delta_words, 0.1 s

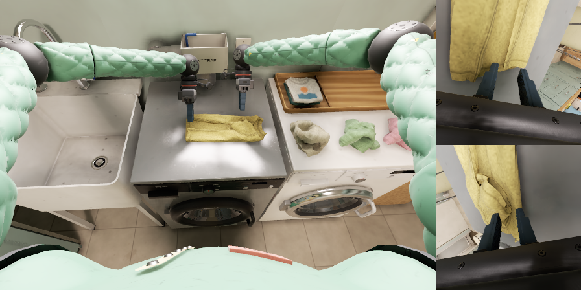R 106 665 636, 0 77 -63, -2 63 77, 25. L -115 671 577, 1 77 -64, 0 -64 -77, 32. Base. Head 0 56. Camera 723, 0 84 55, 100 0 0

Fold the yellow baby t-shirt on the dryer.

R right 6 up 7 tipaway 5 ccw 6 tipleft 4 L right 2 up 8 away 1 tipaway 4 ccw 1 tipright 3 open 9 B500500500
